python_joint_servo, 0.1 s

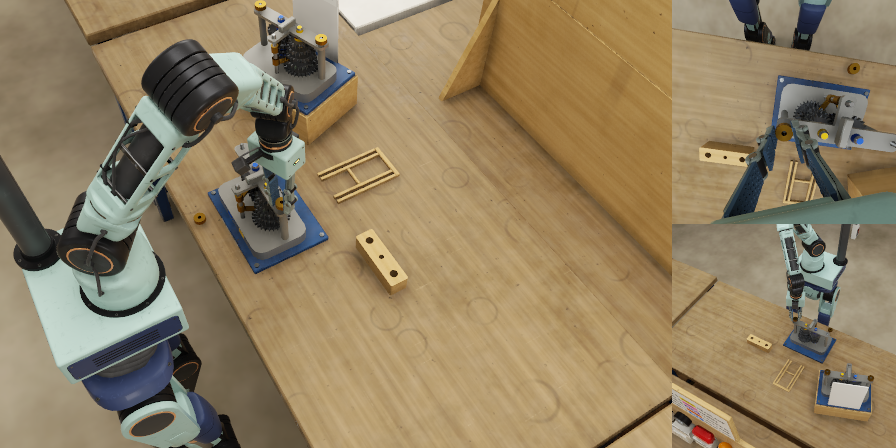R joints 35 29 56 130 -39 40 -155, 380 79 178, 0 -1 -100, -41 91 0, 26. Torso joints 451. Base. Camera 46 -723 1301, 29 50 -81, 87 -50 0
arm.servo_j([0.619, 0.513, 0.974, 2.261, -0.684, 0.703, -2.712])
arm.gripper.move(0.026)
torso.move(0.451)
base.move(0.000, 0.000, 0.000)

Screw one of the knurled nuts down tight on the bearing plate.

arm.servo_j([0.613, 0.517, 0.967, 2.262, -0.690, 0.699, -2.706])
arm.gripper.move(0.001)
